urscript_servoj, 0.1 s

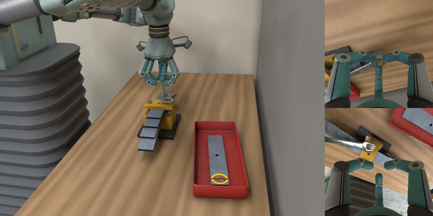R joints 106 2 -110 85 -97 86 -38, 486 55 1012, 0 0 -100, 0 -100 0, 27, tips 0 -22 132, 19 11 132, -18 11 132. L joints 69 50 -72 115 -148 129 121, 436 272 945, -3 9 -100, -27 96 9, 23, tips 0 21 131, 16 -9 131, -16 -10 130. Torso joints 409. Base. Camera 698 -824 1368, -21 87 -44, 98 21 -4
servoj([1.8485, 0.0378, -1.9212, 1.4903, -1.6953, 1.5073, -0.6557]) # right
rq_move(207) # right
set_thumb([0.000, -0.022, 0.132]) # right
set_index([0.019, 0.011, 0.132]) # right
set_middle([-0.018, 0.011, 0.132]) # right
servoj([1.2120, 0.8774, -1.2520, 2.0080, -2.5840, 2.2443, 2.1175]) # left
rq_move(214) # left
set_thumb([0.000, 0.021, 0.131]) # left
set_index([0.016, -0.009, 0.131]) # left
set_middle([-0.016, -0.010, 0.130]) # left
set_torso([0.409])
set_base([0.000, 0.000, 0.0000])

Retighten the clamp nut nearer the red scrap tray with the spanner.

set_index([0.019, 0.010, 0.132]) # right
servoj([1.2108, 0.8616, -1.2508, 2.0042, -2.5884, 2.2497, 2.1348]) # left
rq_move(240) # left
set_thumb([0.000, 0.011, 0.127]) # left
set_index([-0.002, 0.001, 0.115]) # left
set_middle([0.002, -0.002, 0.115]) # left
set_base([0.000, 0.000, 0.0003])
